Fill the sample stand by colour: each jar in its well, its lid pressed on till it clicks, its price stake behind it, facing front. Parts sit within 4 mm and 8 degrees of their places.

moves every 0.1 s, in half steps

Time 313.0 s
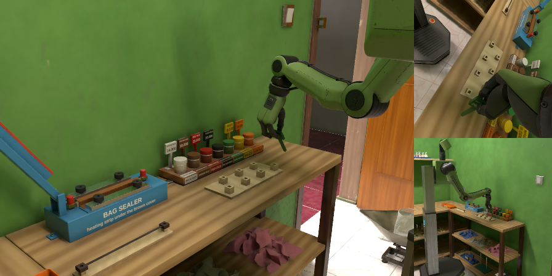C518 R555598568528583548429552452005t515535623i523554625m506557625r490542559e598556503

hold
hold
Rt501504499
B500500501
B500500509
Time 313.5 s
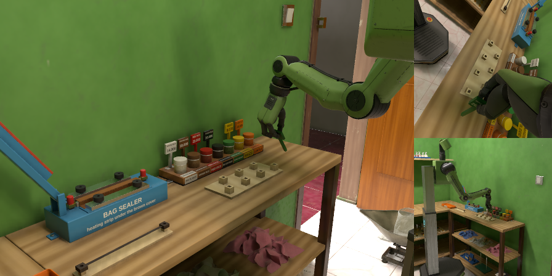C518 R555598569529583548428552454005t515535623i523554625m506557625r490542559e598556502

B500500524
R496500499 B500500542
B500500556
B500500565
R498500500 B500500570
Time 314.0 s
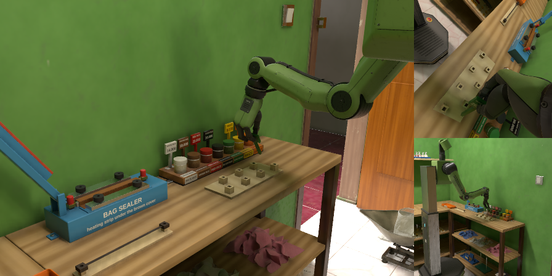C518 R534598559521583552436552443005t515535623i523554625m506557625r490542559e587556501

B500500569
B500500564
B500500554
B500500541
B500500524
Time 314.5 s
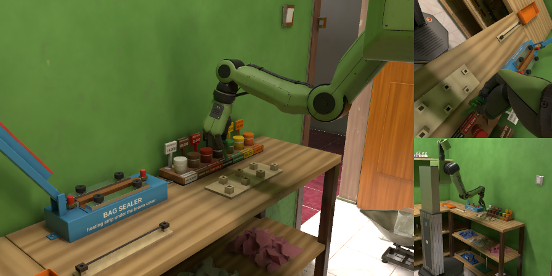C518 R508598541509583556450552430005t515535623i523554625m506557625r490542559e573556496

R502500500500500500500
R504498501
hold
R500500500
hold
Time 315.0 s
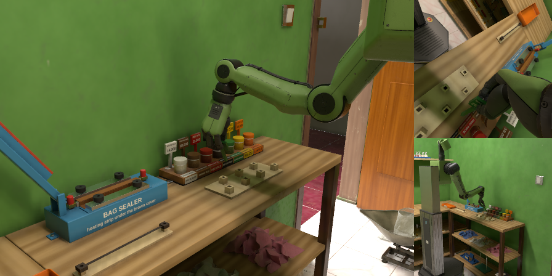C518 R508598540508583556450552430005t515535623i523554625m506557625r490542559e573556495

hold
hold
R501498506501508504500t500505499i500497499
R502496513503516507500t501509498i499495499m500496499r500501499
R502492521504524511500i499495498r500501498
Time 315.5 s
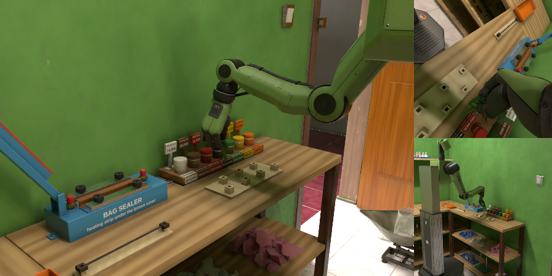C518 R508597542509582556445551434005t515536624i524554625m506557625r490542559e574556496

R502488525505530515500t501509497i499494498m500495498
R501488527505534517500t501510497m500495498r500501498
R503488527503534517500
R503486529503534517500i498494498
R503484531501534518500
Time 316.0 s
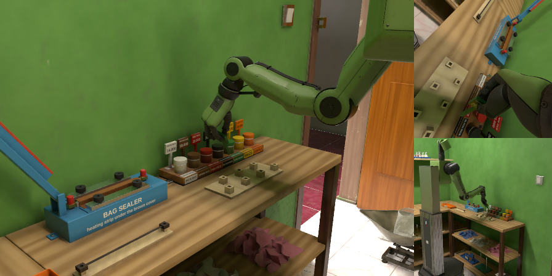C518 R509594549514582555420542458004t515536624i524554625m507556625r490543556e578558497

R503484531501534518500
R504486533503534519500
R504486535502532521500
R504486537502532521500
R505484539502532523500
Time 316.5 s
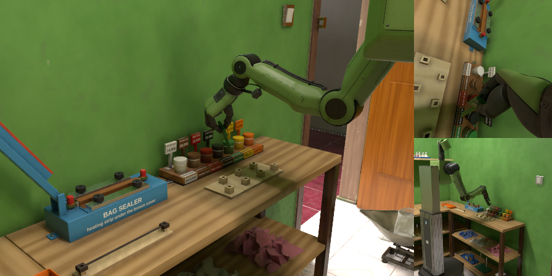C518 R510590558515584551405526486004t515536624i523554626m507556625r490543556e583559501

R505484539502532525500
R505484539502530525500
R507486540500530524500
R507488540498530524500
R507490540496530524500
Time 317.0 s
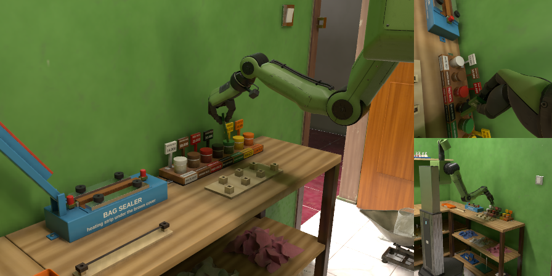C518 R511586569510587547401504514004t515536624i523554626m507556625r490543556e589560506

R507492542496530524500
R509492544496528526500
R507494544497526528500
R506494546499524530500
R504494547498522532500
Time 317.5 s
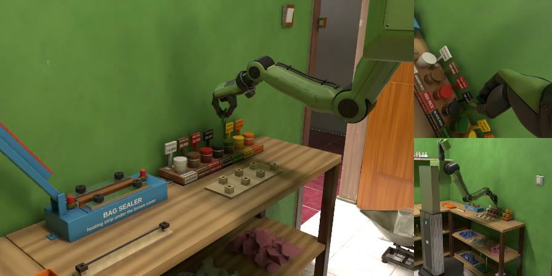C518 R512585579501590543408483536004t515536624i523554626m507556625r490543556e594559511

R504496549498522532500
R503502553497522532500
R502508557493522529500
R504518560486524522500
R505528556481524515500
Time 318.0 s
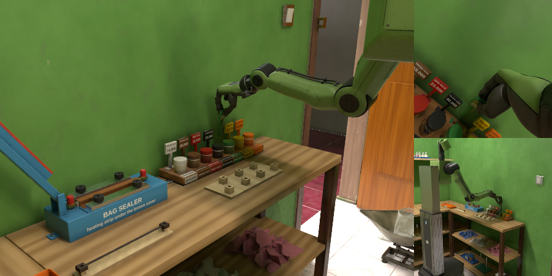C518 R513587593485591539425464556004t515536624i523554626m507556625r490543556e597557518

R503528543482520509500
R501522527485514504500
R502510513492508501500
hold
hold
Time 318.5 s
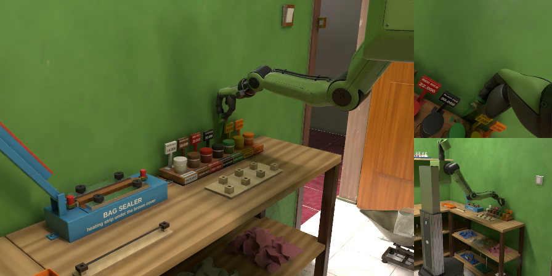C518 R513591599485594531434468567004t515536624i523554626m507556625r490543556e594554522

hold
R502512502
R502522502500500502500
R502526502
R502524500
